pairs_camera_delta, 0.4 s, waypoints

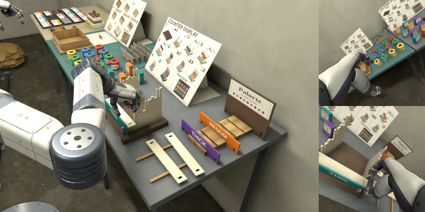R -119 15 894, 3 80 60, 86 -33 40, 44, tips 15 17 125, 23 76 126, 7 76 126, -10 40 66, -22 39 60. L -699 -388 1188, 15 74 65, -84 45 -31, 76, tips 15 -1 125, 24 -92 125, 6 -92 125, -10 -40 66, -21 -39 59. Base. Camera 664, 0 -81 -59

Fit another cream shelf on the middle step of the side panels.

R: position x=+110 y=+106 z=-54 rotation rx=-0.7 ry=-0.6 rz=+1.5 grip=+1 thumb thumb_x=+0 thumb_y=-1 thumb_z=+0 index index_x=+0 index_y=+0 index_z=+0 middle middle_x=+0 middle_y=+1 middle_z=+0 ring ring_x=+0 ring_y=+0 ring_z=+0 little little_x=+1 little_y=+0 little_z=+0 | L: position x=+0 y=+0 z=+0 rotation rx=+0.0 ry=+0.0 rz=+0.0 grip=-1 thumb thumb_x=+0 thumb_y=+0 thumb_z=-1 index index_x=+0 index_y=+0 index_z=+0 middle middle_x=+0 middle_y=+0 middle_z=+0 ring ring_x=+0 ring_y=+0 ring_z=+0 little little_x=+0 little_y=+0 little_z=+0 | base forward=+0 left=+0 turn_left=+0.0
